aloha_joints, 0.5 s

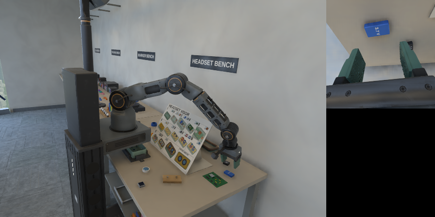R joints 57 63 71 21 40 108, 421 -474 77, 27 -1 -96, 0 100 -1, 62. Torso joints 585. Base. Camera -415 -915 610, 61 74 -29, 78 -63 5
[0.991, 1.092, 1.231, 0.359, 0.692, 1.887, 0.66, 0.585, 0.000, 0.000, 0.000]

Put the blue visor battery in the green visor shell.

[0.990, 1.150, 1.193, 0.366, 0.670, 1.885, 0.66, 0.585, 0.000, 0.000, 0.000]
